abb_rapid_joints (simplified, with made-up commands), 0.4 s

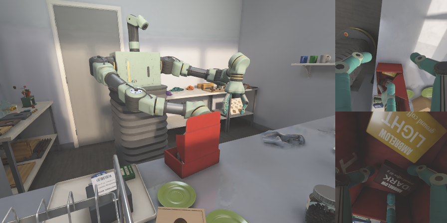R joints 67 -10 -85 48 103 -114 113, 516 53 808, -8 -20 -98, 96 -28 -3, 72, tips 0 -43 146, 38 22 146, -38 22 146. L joints 66 51 -50 95 134 -139 -53, 504 337 1003, -1 -9 -100, 81 58 -6, 85, tips 0 50 147, 44 -25 146, -43 -25 147. Torso joints 408. Base. Camera 1069 -345 1238, -84 46 -27, 48 87 -2
T_ROB_R: MoveAbsJ [66.8,-10.0,-85.2,48.4,102.9,-114.3,112.9], v10, fine, tool0;
T_ROB_R: g_MoveTo 72.1;
T_ROB_R: Set_thumb [0.0,-43.5,146.1];
T_ROB_R: Set_index [38.4,22.0,146.4];
T_ROB_R: Set_middle [-38.4,22.2,146.4];
T_ROB_L: MoveAbsJ [65.9,51.1,-50.4,95.2,133.9,-139.1,-53.2], v10, fine, tool0;
T_ROB_L: g_MoveTo 84.8;
T_ROB_L: Set_thumb [0.0,50.3,146.8];
T_ROB_L: Set_index [44.2,-25.2,146.5];
T_ROB_L: Set_middle [-43.2,-25.1,146.7];
Set_torso [407.6];
Set_base [0.0,0.0,0.0];

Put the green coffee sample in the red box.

T_ROB_R: MoveAbsJ [70.6,-9.5,-85.2,55.0,110.2,-120.5,121.6], v100, fine, tool0;
T_ROB_R: g_MoveTo 72.9;
T_ROB_R: Set_thumb [0.0,-43.7,146.2];
T_ROB_R: Set_index [39.1,22.0,146.5];
T_ROB_R: Set_middle [-38.9,22.3,146.4];
T_ROB_L: Set_thumb [0.0,49.9,146.6];
T_ROB_L: Set_index [45.0,-25.6,146.4];
T_ROB_L: Set_middle [-43.3,-25.2,146.6];
